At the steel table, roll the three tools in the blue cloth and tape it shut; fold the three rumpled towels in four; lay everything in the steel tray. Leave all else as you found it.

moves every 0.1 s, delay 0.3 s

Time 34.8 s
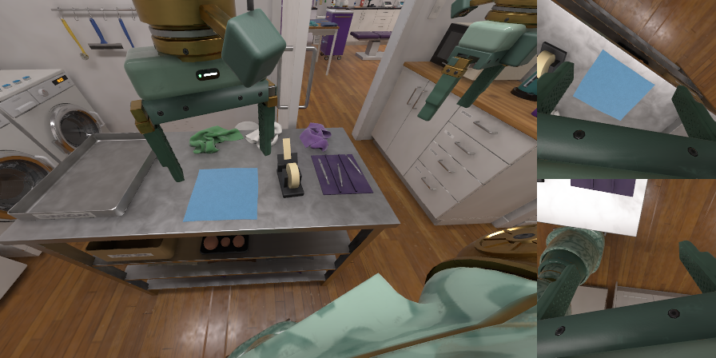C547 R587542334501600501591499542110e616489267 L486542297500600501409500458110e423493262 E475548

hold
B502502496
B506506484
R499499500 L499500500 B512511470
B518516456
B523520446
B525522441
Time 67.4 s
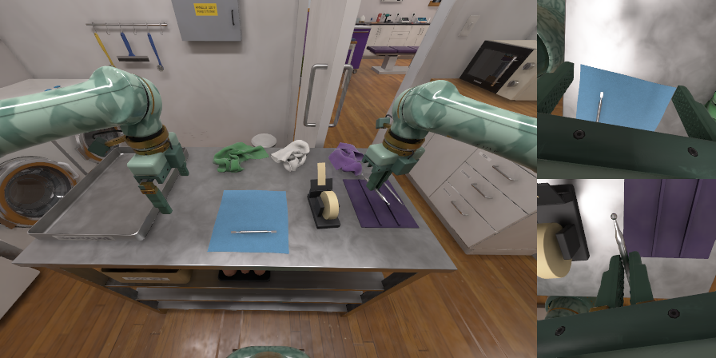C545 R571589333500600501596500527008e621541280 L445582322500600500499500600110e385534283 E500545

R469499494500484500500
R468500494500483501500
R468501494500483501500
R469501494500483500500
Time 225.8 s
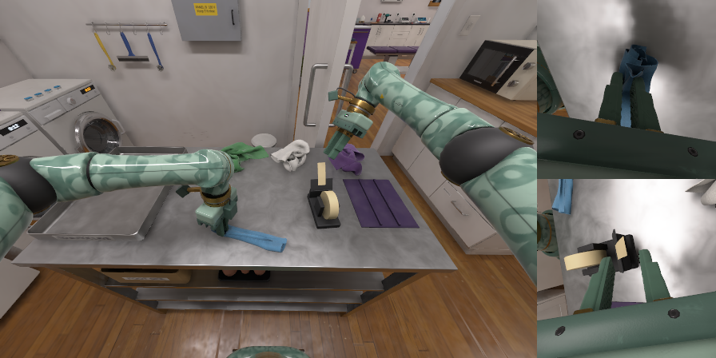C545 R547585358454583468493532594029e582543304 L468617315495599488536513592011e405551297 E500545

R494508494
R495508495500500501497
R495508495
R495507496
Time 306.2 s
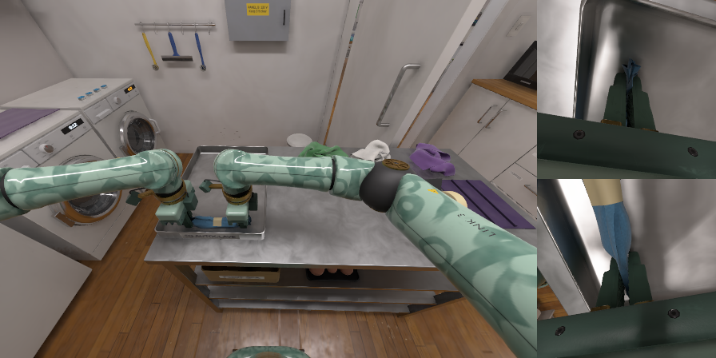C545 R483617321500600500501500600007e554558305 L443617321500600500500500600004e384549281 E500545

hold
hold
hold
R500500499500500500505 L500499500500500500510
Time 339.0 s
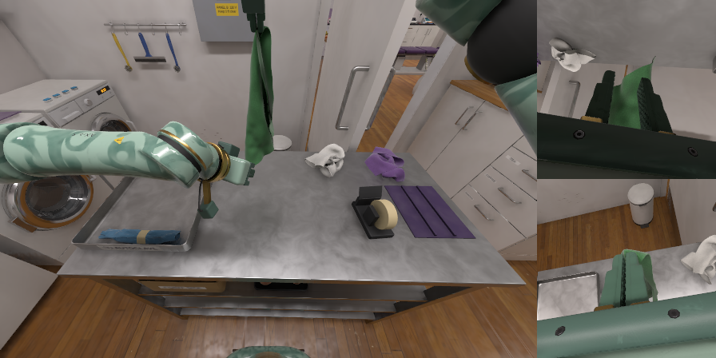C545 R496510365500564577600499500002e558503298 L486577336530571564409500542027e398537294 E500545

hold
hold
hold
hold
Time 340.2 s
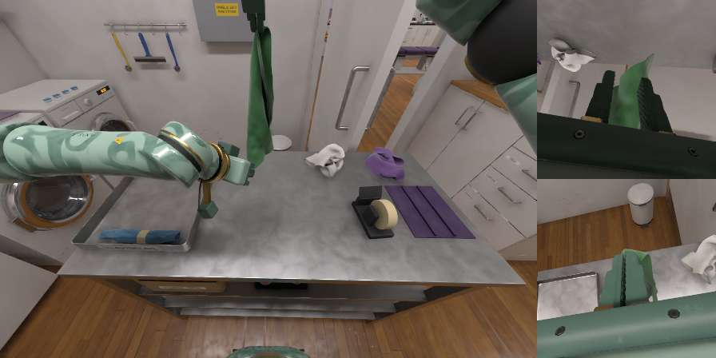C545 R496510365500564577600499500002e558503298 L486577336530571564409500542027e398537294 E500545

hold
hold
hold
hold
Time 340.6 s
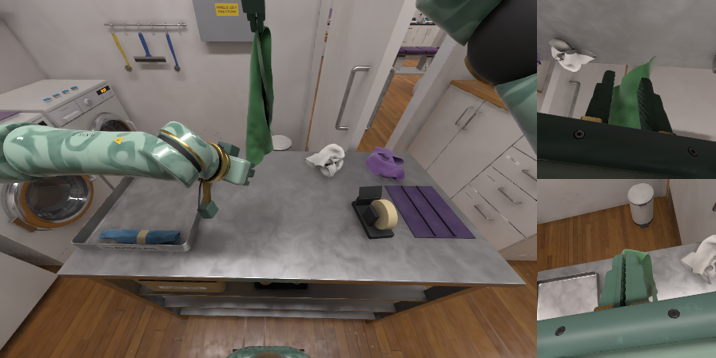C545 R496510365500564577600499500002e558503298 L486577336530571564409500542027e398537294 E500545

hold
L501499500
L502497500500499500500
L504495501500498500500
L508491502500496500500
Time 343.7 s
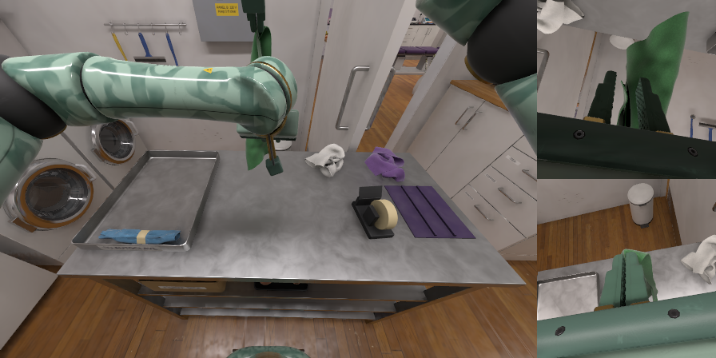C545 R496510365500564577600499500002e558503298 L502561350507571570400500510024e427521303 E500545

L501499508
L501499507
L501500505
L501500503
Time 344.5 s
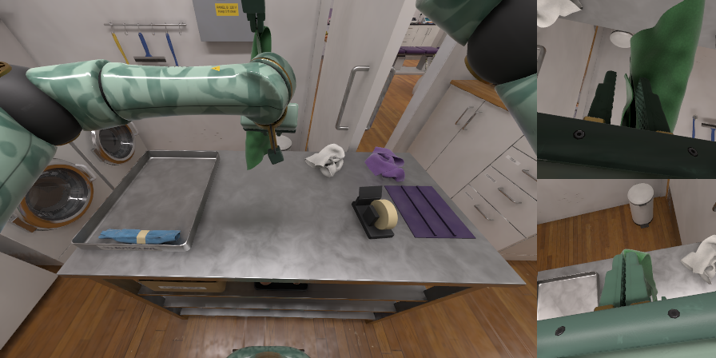C545 R496510365500564577600499500002e558503298 L503561357507571570400500510024e429524304 E500545

L500499500500499500500
L500499502500499500494
L500500503
L500500502
L500499501501499500500
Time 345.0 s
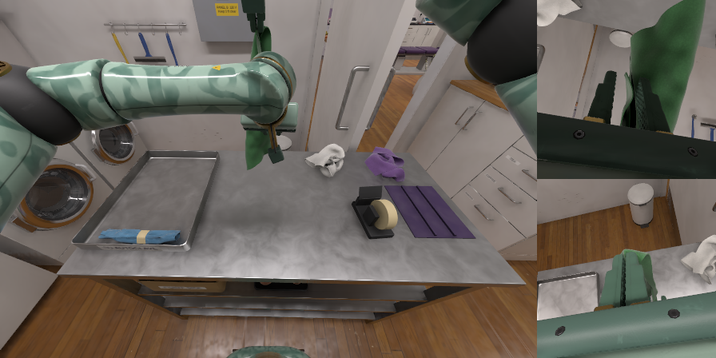C545 R496510365500564577600499500002e558503298 L503561358506571570400500509024e429524304 E500545

L500499500
R500499499 L500499499500500500500
L500500499500500500493
L500500500500500500500
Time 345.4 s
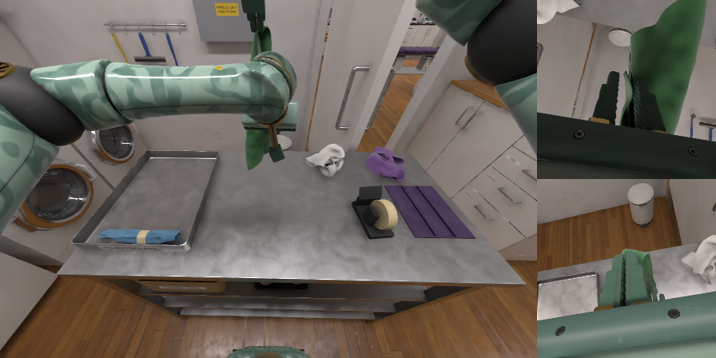C545 R496510365500564577600499500002e558503298 L503561359506570571400500508018e430524304 E500545

hold
L500499499
hold
hold
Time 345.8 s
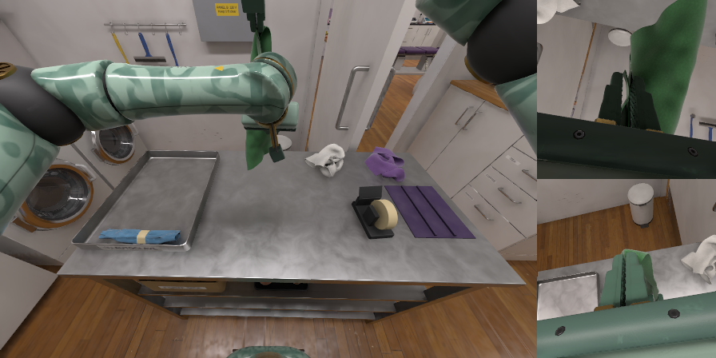C545 R496510365500564577600499500002e558503298 L503561359506570571400500508011e430524304 E500545

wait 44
L500499499500500500496
hold
hold
hold
L500500500500500500495
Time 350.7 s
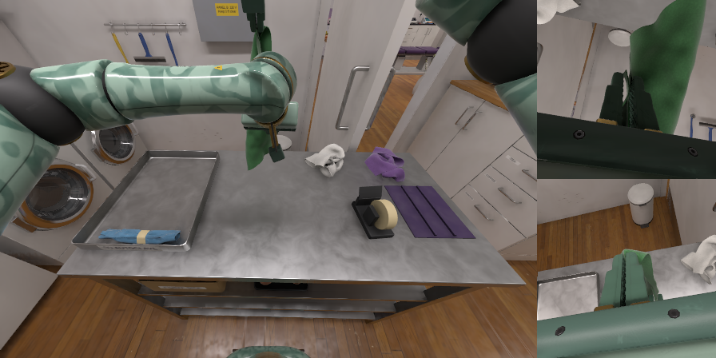C545 R496510365500564577600499500002e558503298 L503561359506571571400500508003e430524304 E500545

hold
hold
L500499499
hold
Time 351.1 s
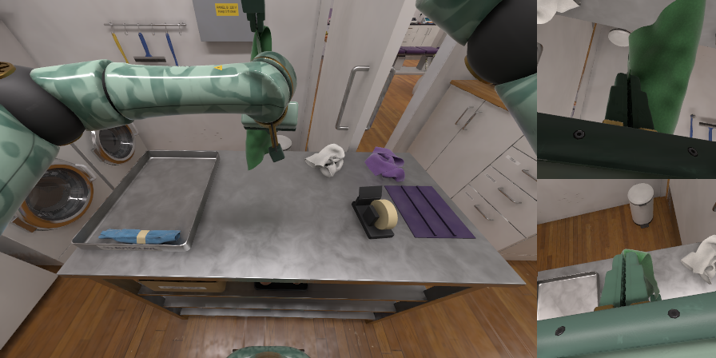C545 R496510365500564577600499500002e558503298 L503561359506571571400500508002e430524304 E500545

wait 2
R502500499499498500500 L498499497500501500500
R504501499499496500500 L496499494500503500500
R507502500498493500500 L492498489500505500500
R510504500497489500500 L489497485500507500500
R513506500496486500500 L487496484499510500500
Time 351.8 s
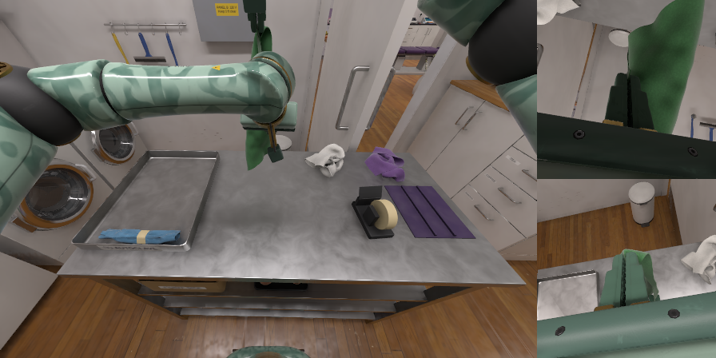C545 R497510365499565576600499502002e558503298 L502561358507571571400500509002e429524304 E500545

R514507499495485499500 L486496484498511501500
R513508499494485498500 L486496486497512502500
R512510499494485497500 L486495489495514503500
R512511499494485497500 L488495492494515503500
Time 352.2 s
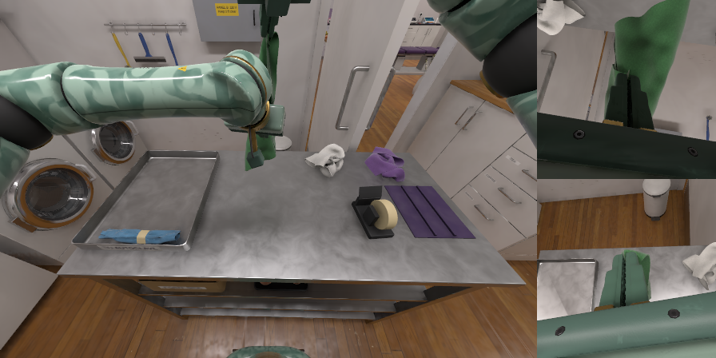C545 R502512365486568572598500519002e567507300 L497560352515571569402500522002e420524302 E500545

R512512498493486496500 L489494493494515504500
R512511498493486495500 L489493494494514504500
R512511498494485496500 L488493494493514504500
R512511498494486496500 L488494494493514504500
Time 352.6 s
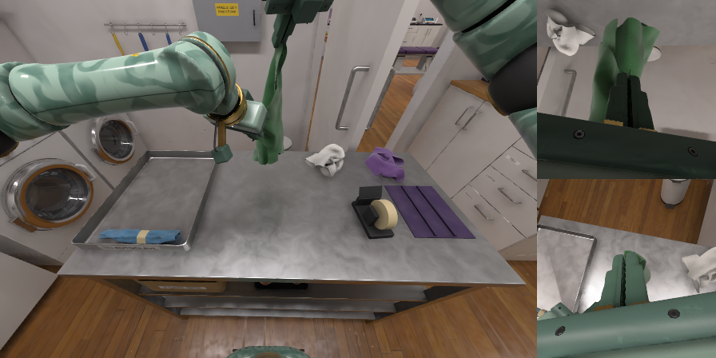C545 R507517365474576560591498542002e575513301 L491558348525576559409498542002e409526298 E500545

R512511498493486495500 L488494494494515504500
R512511498493486495500 L487493494494515504500
R512511498494486495500 L487493494494515505500
R512511497495486495500 L489493496495514506500
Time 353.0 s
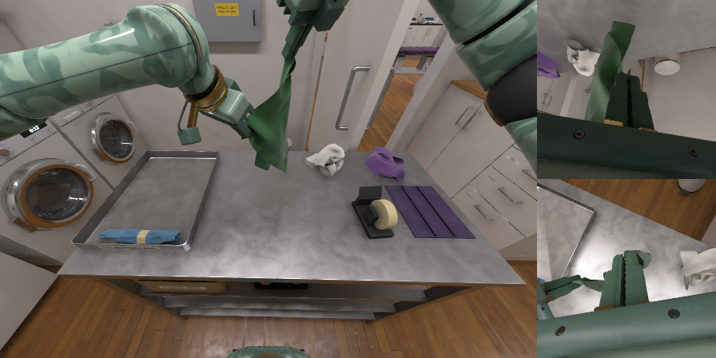C545 R512522364468583546579498561002e578517302 L486555345532583545421498561002e404526295 E500545

R512511496495486494500 L491493498496513507500
R511511495497487492500 L493493501497513508500
R509511494499487490500 L495493505499513509500
R508510493500487489500 L497493507500513510500
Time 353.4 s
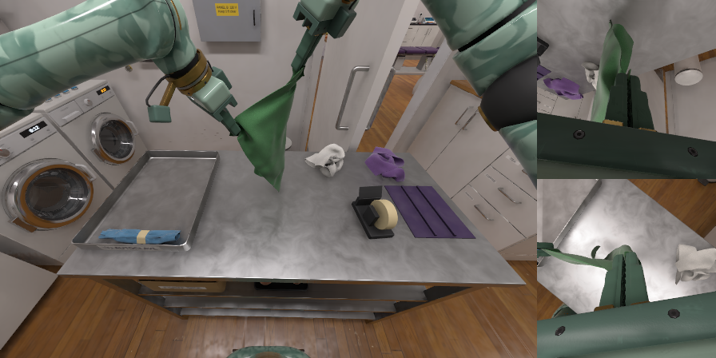C545 R518528363466589531564498577002e578519302 L481552343534589531436498577002e402525294 E500545

R507510493501487489500 L497492508501513511500
R507510492501488489500 L498492508502512511500
R508511492501488489500 L497492508502512511500
R507510493501488490500 L497493508501513510500
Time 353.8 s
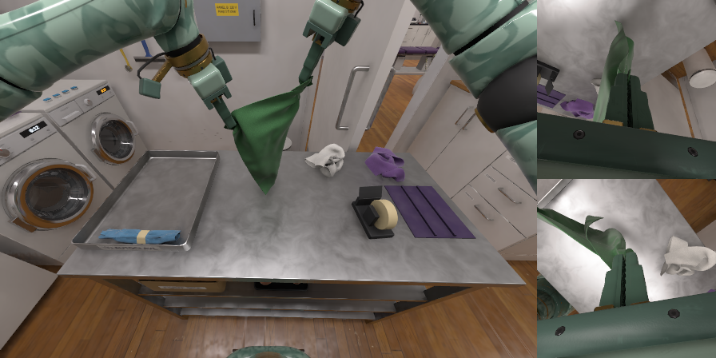C545 R522532361474594523546492588002e578519303 L479549345526594523454492588002e406522296 E500545

R507510493501487489500 L497492509501513511500
R508510493501487489500 L497492510502512511500
R508510493501488490500 L498492509502512510500
R507509494501489490500 L498493508502511509500
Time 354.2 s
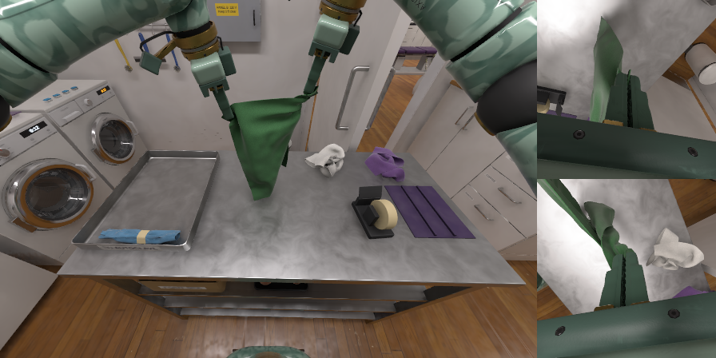C545 R525537358485597521527484595002e578520303 L478546349515597520474484595002e414518298 E500545

R505507495500491491500 L498494506501509508500
R503504496500493494500 L498495504501507506500
R502502497500495497500 L499497502501504504500
L500498501501502502500
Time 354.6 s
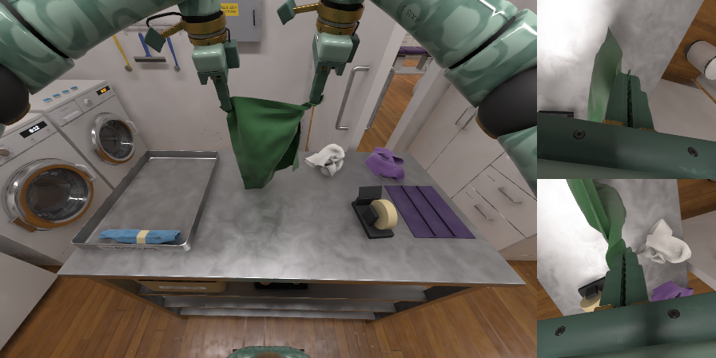C545 R528542355496598521506480598002e579521303 L477543353504598520494480598002e421515300 E500545

R501500499500500499500
hold
hold
hold
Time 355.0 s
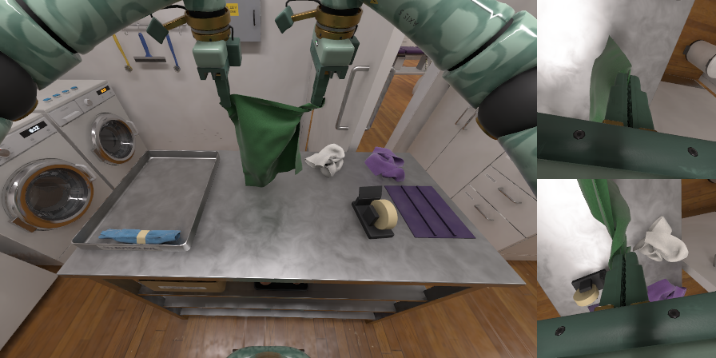C545 R529543354499598520500480598002e580521303 L476542355500598521500479598002e424514300 E500545

hold
hold
hold
hold
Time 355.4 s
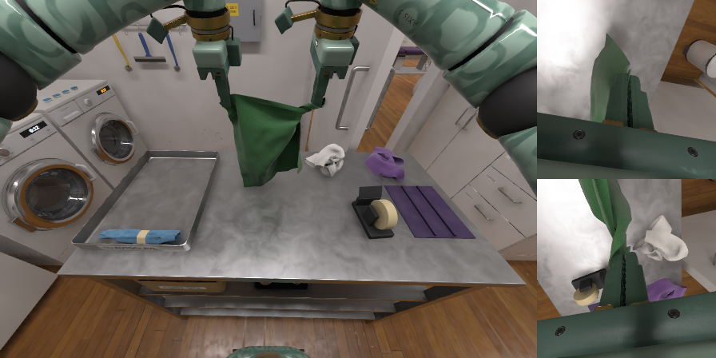C545 R529543354500598520500480598002e580521303 L476542355500598521500479598002e424514300 E500545

hold
hold
hold
hold
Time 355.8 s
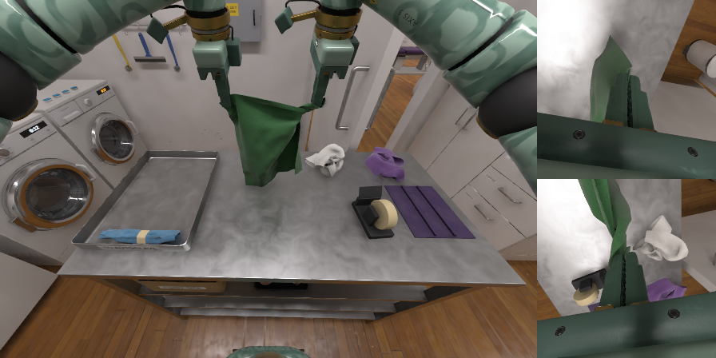C545 R529543354500598520500480598002e580521303 L476542355500598521500479598002e424514300 E500545

hold
hold
hold
hold
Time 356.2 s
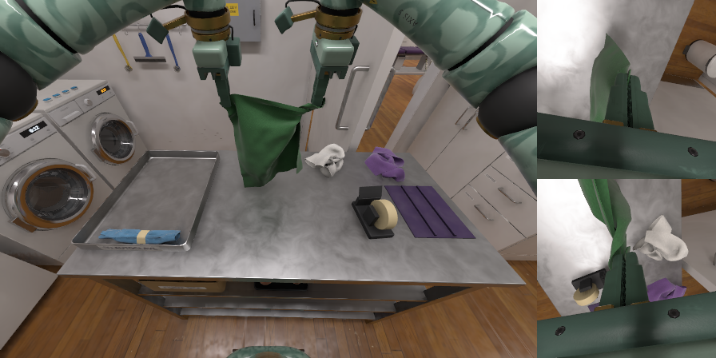C545 R529543354500598520500480598002e580521303 L476542355500598521500479598002e424514300 E500545

hold
hold
hold
hold
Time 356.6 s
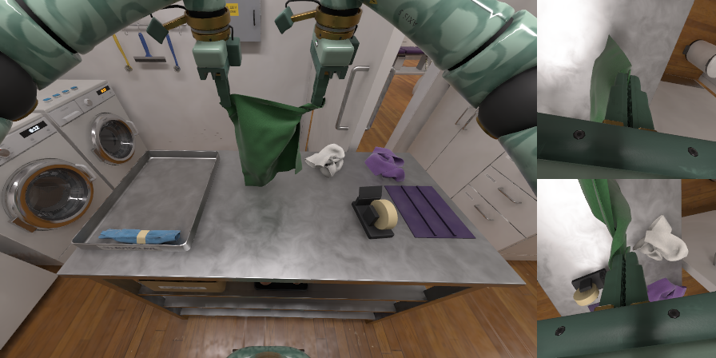C545 R529543354500598520500480598002e580521303 L476542355500598521500479598002e424514300 E500545

hold
hold
hold
hold
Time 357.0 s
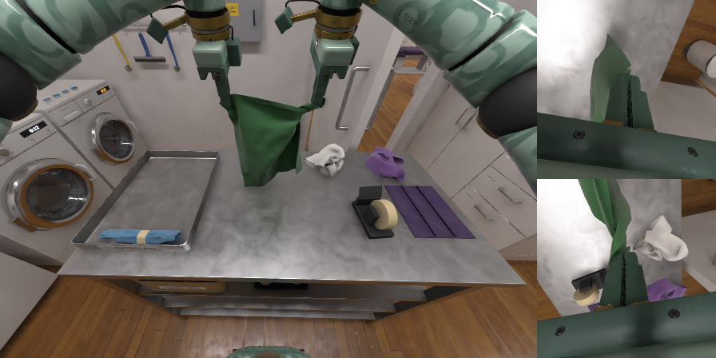C545 R529543354500598520500480598002e580521303 L476542355500598521500479598002e424514300 E500545

R500500499500511502500
R500500499500524505500
R500499499500535508500
R501499499500544510500
R501500499500549510500
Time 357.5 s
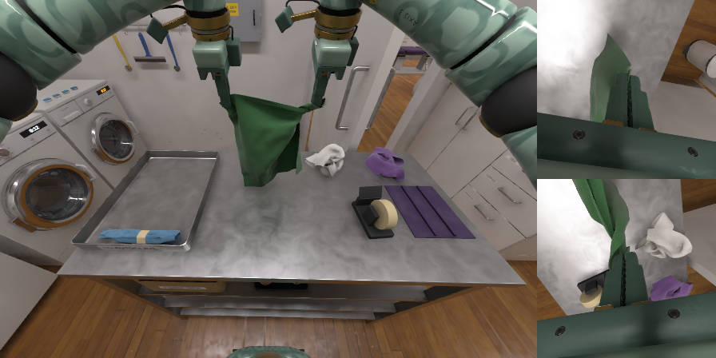C545 R529543354500598520513480597002e580520302 L476542355500598521500479598002e424514300 E500545

R500500499500551511500e502486495
R499499500500550511500
R500499500499551511500
R500499499500552511500
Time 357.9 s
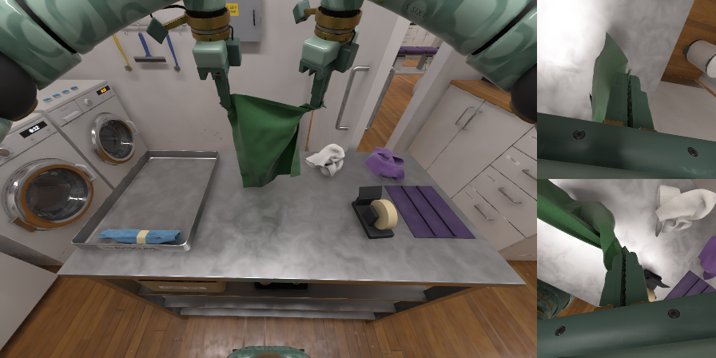C545 R529543354500598521574486566002e582514300 L476542355500598521500479598002e424514300 E500545

R500499498500551511500
R501499499500549511500
R501500499500548510500
R500500499500543509500e498491496
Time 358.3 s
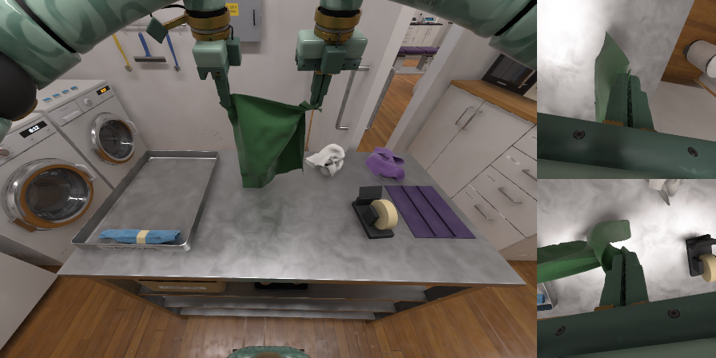C545 R528543354500598521600501494002e582508297 L476542355500598521500479598002e424514300 E500545

R500499499500537508500
R500499499500528506500
R500499499500518503500
R500500499500509502500
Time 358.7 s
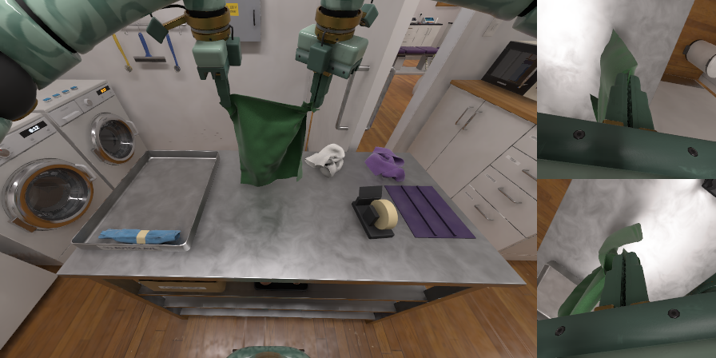C545 R529543354500598521572515432002e582502295 L476542354500598521500479598002e424514300 E500545

hold
R501499500
hold
hold
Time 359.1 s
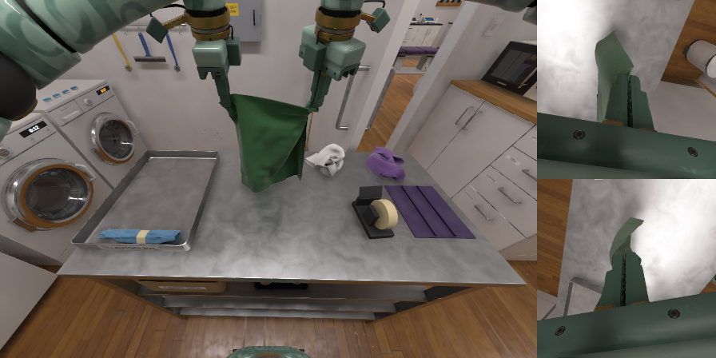C545 R529543354500598521553518417002e581500293 L476542354500598521500479598002e424514300 E500545

hold
hold
hold
hold
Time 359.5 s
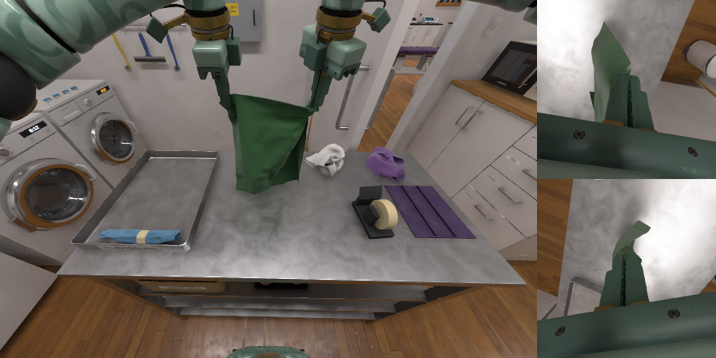C545 R529543354499598521553518417002e581500293 L476542354500598521500479598002e424514300 E500545

hold
hold
hold
hold
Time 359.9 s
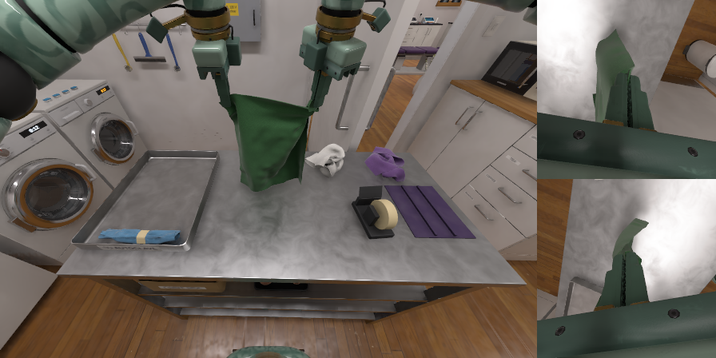C545 R529543354499598521553518417002e581500293 L476542354500598521500479598002e424514300 E500545

hold
hold
hold
hold
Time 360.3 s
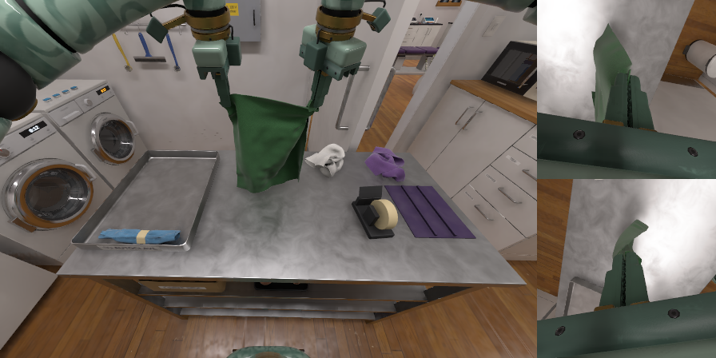C545 R529543354499598521553518417002e581500293 L476542354500598521500479598002e424514300 E500545

hold
hold
hold
hold
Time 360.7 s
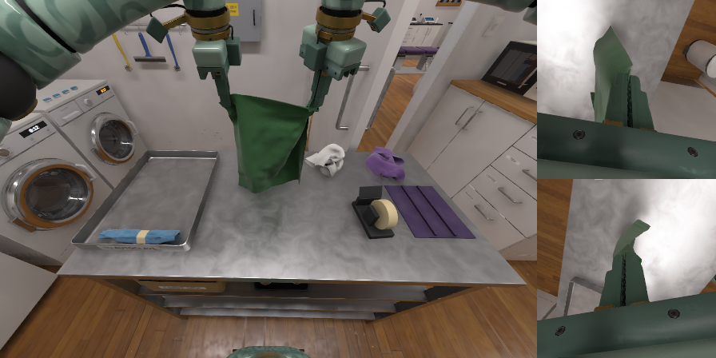C545 R529543354499598521553518417002e581500293 L476542354500598521500479598002e424514300 E500545

hold
hold
hold
hold
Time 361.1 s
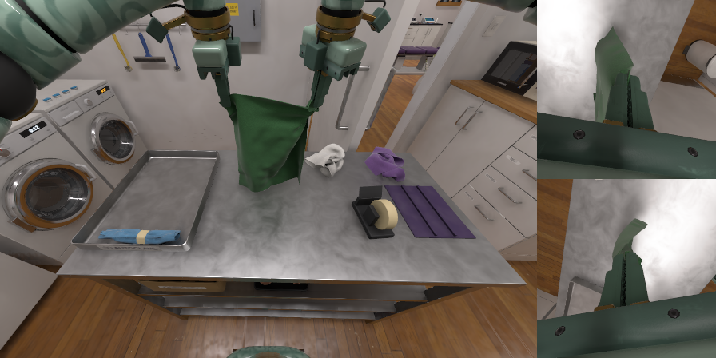C545 R529543354499598521553518417002e581500293 L476542354500598521500479598002e424514300 E500545

hold
hold
hold
R499500503501500500500 L499500503501500500500
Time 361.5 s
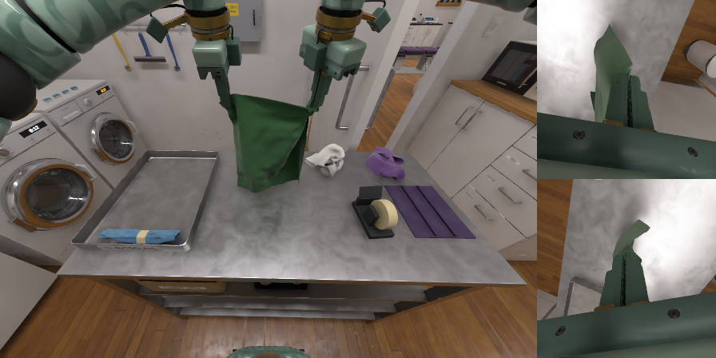C545 R529543354499598521553518417002e581500293 L476542354500598521500479598002e424514300 E500545

R499500508503500500500 L498500508503500500500
R498501517507500500500 L498501516507500500500
R497503524510500500500 L497503523510500500500
R496505528512500500500 L496505527512501499500
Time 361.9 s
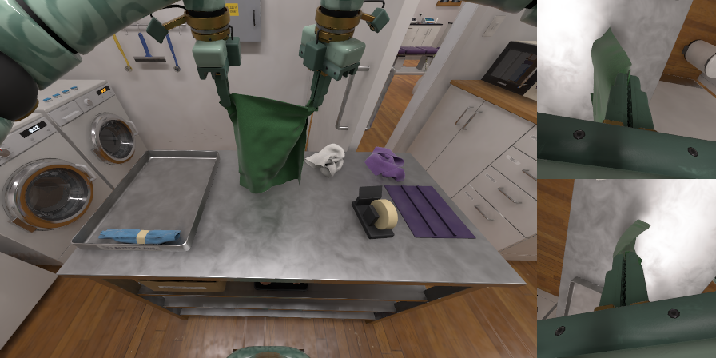C545 R528543356499598522553519417002e581500294 L476542356500598522500478598002e424514300 E500545

R496508527512500500500 L496508527512501499500
R497513519510500500500 L496514519510500500500
R498519508507500500500 L498519509506500500500
R499523496502500500500 L499523496
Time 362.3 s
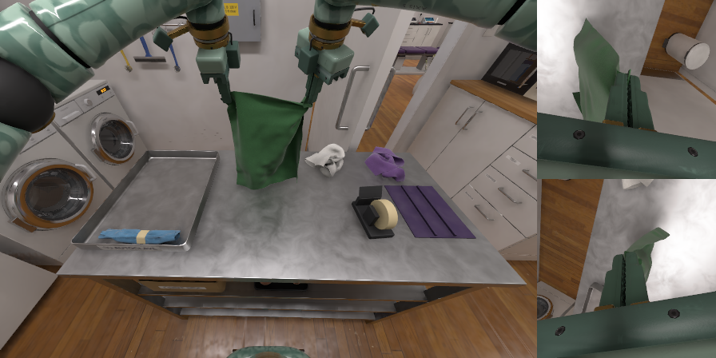C545 R527545366500593536553530421002e579503296 L474544366501593536500464593002e424518302 E500545

R500525486499499499500 L499525486499500500500
R500524479497499499500 L499523479497500500500
R501523474495498500500 L500522474495500500500
R501521472494498500500 L500521472494500500500
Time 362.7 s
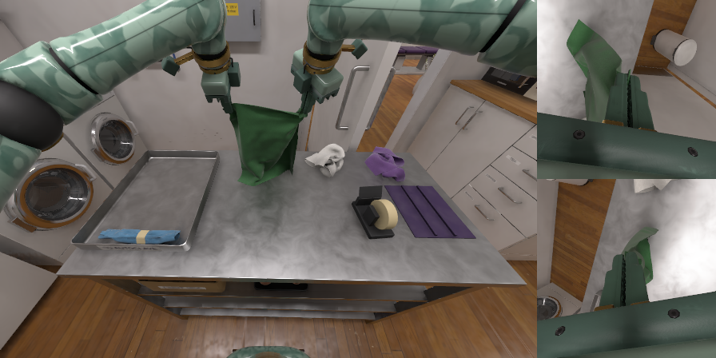C545 R526554368500591542553535423002e580507297 L474553368500590543500457590002e421526302 E500545

R501521471494498499500 L500522471494500500500
R500521472494498499500 L499521472494500500500
R500522472494498499500 L499521472494500500500
R501522472494498499500 L500522473494500500500
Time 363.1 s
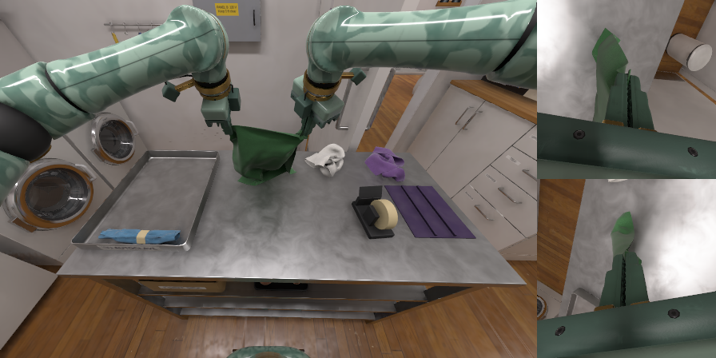C545 R526564358500593536556530423002e586509297 L474563357500593537500463593002e414529301 E500545

R501523473494497499500 L500523473494500500500
R500523474494496499500 L500523473494500501500
R500523474495496499500 L499523474494500501500
R500523474495496499500 L499523474494500500500
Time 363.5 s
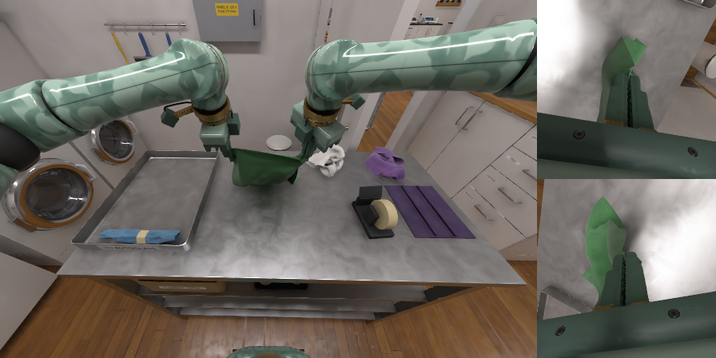C545 R526574345500596528559523423002e590511296 L474573346501596529500471596002e410532300 E500545

R500523474494496499500 L500522474495500500500
R501523474494496499500 L500522474495500500500
R501523474495496499500 L499523474494500500500
R500523474495496499500 L500523474494500500500
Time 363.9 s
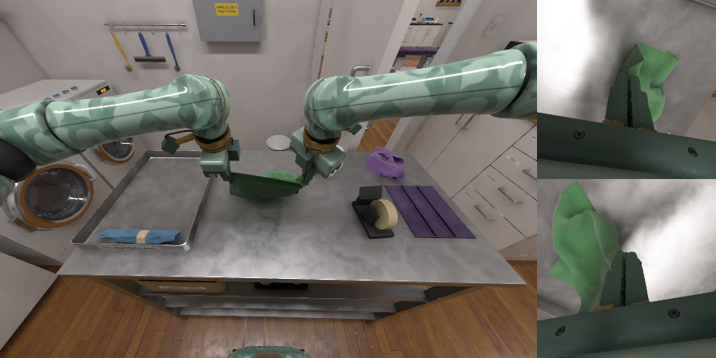C545 R526585334500598521564516425002e592514296 L474584334500598521500479598002e407536298 E500545

R500523474494495499500 L500524474494500500500
R501523474494494499500 L499523475495500500500
R501524474495494500500 L499523474495500500500
R500523474495495500500 L500523474495500500500
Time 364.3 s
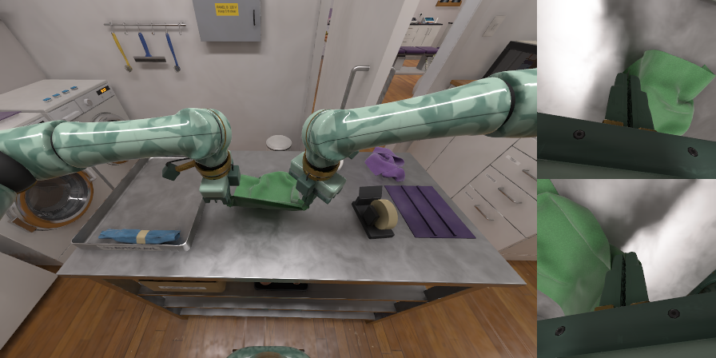C545 R526595323500599513569510428002e594519297 L474594323500599513500487599002e404541297 E500545

R500523475495495499500 L500523475495500500500
R500521477495495499500 L500521477495500500500
R500517481496496500500 L500517481496500500500
R501512486497497500500 L500512486497500500500
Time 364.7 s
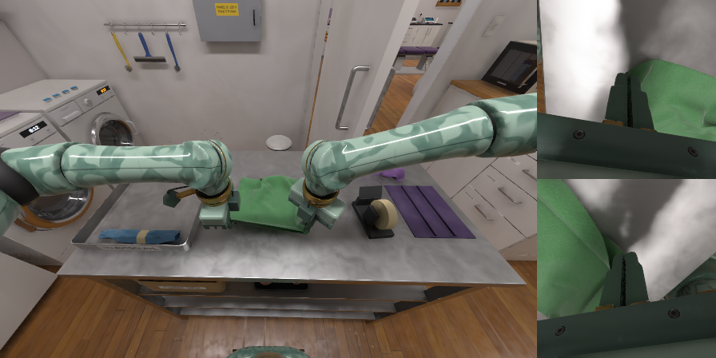C545 R526606312500600505575504434002e594525299 L474605312500600506500494600002e403546296 E500545

R501507491 L500507491
R500503495499499500500 L499503496499500500500
hold
hold
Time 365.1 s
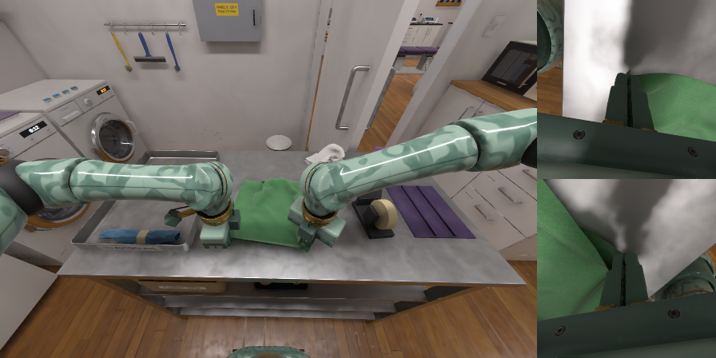C545 R527613305500600500578500438002e594530300 L474612305500600501500499600002e403551295 E500545

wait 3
R500502499 L500501499
R500505499 L500504498e500507498
R500508498 L500507497
R500509497501499499510 L500508497499500500510
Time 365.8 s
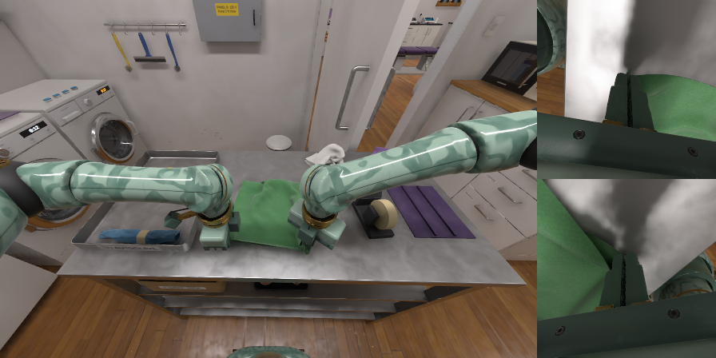C545 R526613304500600500579500438002e594530300 L474613304500600500500500600002e403552295 E500545

R500507497501499499509 L500507497499500500508
R500504499500500500515 L500504498500500500514
hold
R501500499
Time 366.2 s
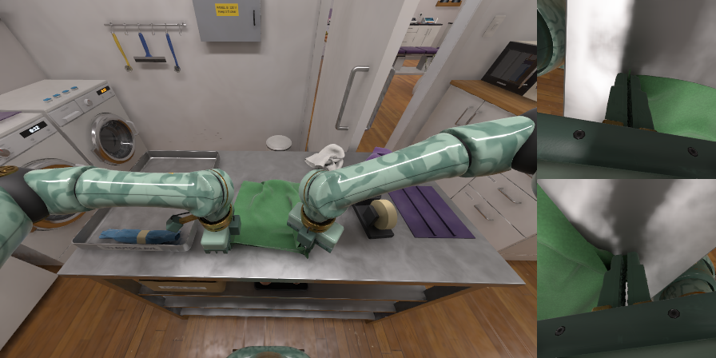C545 R526617303500600500579500439012e593532301 L474616304500600500500500600007e403555295 E500545

hold
R500499499500500500511 L500499500500500499509
R500496500 L500496500
R501492501 L499492500
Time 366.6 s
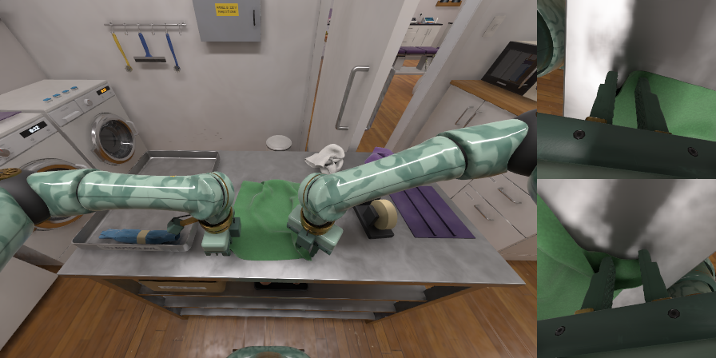C545 R526618303500600500579500439027e593533301 L474617303500600500500500600021e403556295 E500545

R502485501 L498485501
R502480502 L498480502
R502481501 L498481502
R501486500 L498486501
